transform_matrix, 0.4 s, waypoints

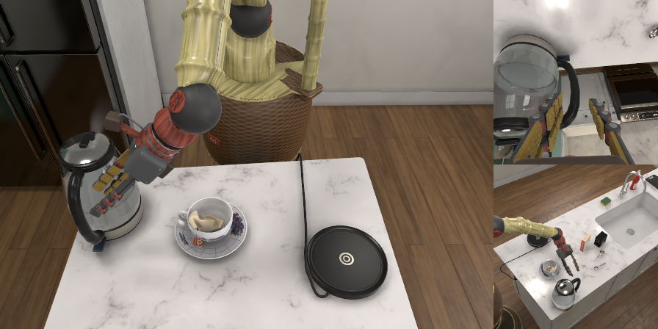R 673 232 209, 52 -46 -72, 70 71 6, 46. Camera 833 767 788, -51 -49 -71, -70 72 0
matrix: -0.482 0.705 0.521 0.673 0.539 0.707 -0.457 0.232 -0.691 0.061 -0.721 0.209; gripper: 0.046

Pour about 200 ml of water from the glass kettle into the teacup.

matrix: -0.480 0.705 0.521 0.688 0.541 0.706 -0.457 0.218 -0.691 0.062 -0.721 0.188
